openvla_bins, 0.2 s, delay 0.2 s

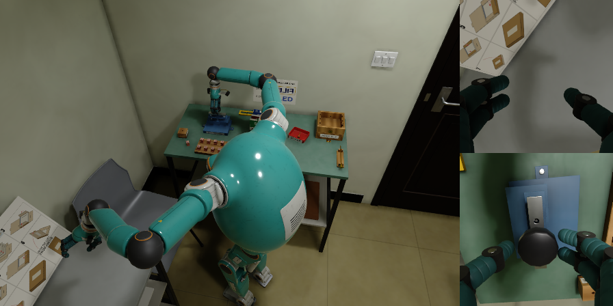R -74 -259 1865, 5 71 71, -24 69 -68, 48, tips 0 -33 145, 12 32 146, -12 32 147. L -543 348 1149, -50 70 51, 74 5 67, 60, tips 0 40 145, 12 -38 147, -12 -38 146. Base. Camera 1257, -4 -71 -70

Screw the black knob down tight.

128 128 128 124 69 69 98 128 128 128 128 128 128 128 128 128 128 128 128 128 128 128 123 128 128 128 128 128 128 128 128 128 128 128 128
